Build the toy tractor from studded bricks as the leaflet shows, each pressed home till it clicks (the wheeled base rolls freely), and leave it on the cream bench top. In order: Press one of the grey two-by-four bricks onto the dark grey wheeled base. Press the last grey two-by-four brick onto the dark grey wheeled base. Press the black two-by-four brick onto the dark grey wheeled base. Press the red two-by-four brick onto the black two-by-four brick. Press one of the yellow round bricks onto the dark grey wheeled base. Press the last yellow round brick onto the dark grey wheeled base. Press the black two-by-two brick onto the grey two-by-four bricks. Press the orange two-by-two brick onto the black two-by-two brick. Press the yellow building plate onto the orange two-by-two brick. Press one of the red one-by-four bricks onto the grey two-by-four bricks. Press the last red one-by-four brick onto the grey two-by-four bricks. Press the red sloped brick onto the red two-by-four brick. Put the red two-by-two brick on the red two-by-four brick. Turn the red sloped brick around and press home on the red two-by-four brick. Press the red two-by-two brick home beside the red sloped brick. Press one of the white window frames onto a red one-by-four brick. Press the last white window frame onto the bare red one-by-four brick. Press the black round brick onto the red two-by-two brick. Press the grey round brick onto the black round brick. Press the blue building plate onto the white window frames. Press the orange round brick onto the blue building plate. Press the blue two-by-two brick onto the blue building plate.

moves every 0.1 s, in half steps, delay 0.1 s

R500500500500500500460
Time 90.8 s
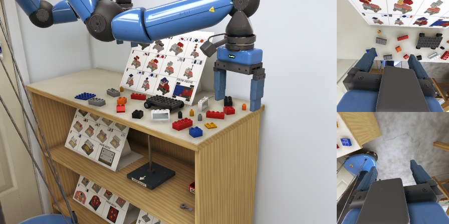C522 R540573441500600500565500424094e463524461 L457563597500600500565500424094e385528570

R492498509500504500460 L487506497
R479494522500512500460 L471514493500498500500
R460496545500518500460 L441526484500496500500
R438498570500522500500 L412536476500496500500
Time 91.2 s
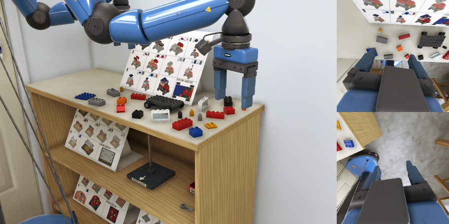C522 R537572444500600500561500420065e461526462 L453565596500600500566500425094e382529569

R424500584500524500500 L392540469500496500500
R418502589500524500500 L384536465500496500500
R418506592500524500500 L381530465500496500500
R420508592501524502500 L382524462500496500500
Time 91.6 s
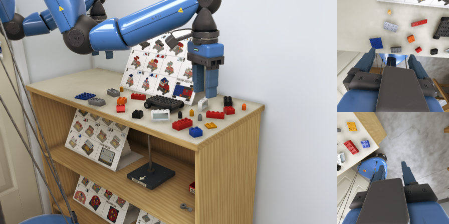C522 R520572463500600499545499411047e446533470 L429573589500600500568500427094e361537561

R422508591501524502500 L383518460
R422510591501524502500 L381514460498496501500
R420510592501522502500 L385510462
R419510594502522499500 L393508463500496500500
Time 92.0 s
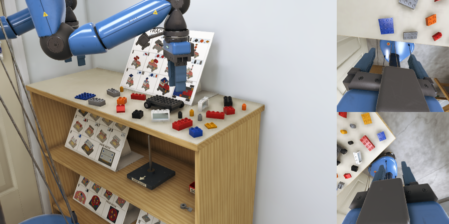C522 R503574483500600499528499404047e429538474 L403577580501600500570499429094e335538550

R420510592502522499500 L415506471
R420512592501522502500 L441508481500498503500
R422514591501522502500 L468506490
R423516593501522502500
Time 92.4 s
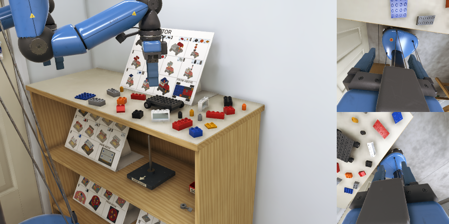C522 R487576501501600499514499401047e416539473 L387578575500600500572500430094e316533541

R424518594501524502500 L500500500500500500500
R422518594503524500500
R420518592503522500500
R420518592501522502500
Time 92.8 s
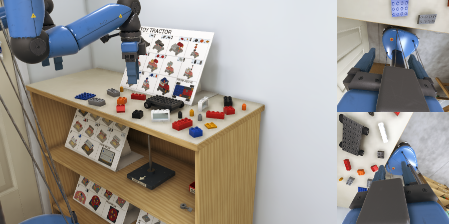C522 R468580524501600499494499400047e412539470 L385579574500600500572500430094e314532540

R420522592501522502500
R422524594503522500500
R422528594503524500500
R423532593501524502500
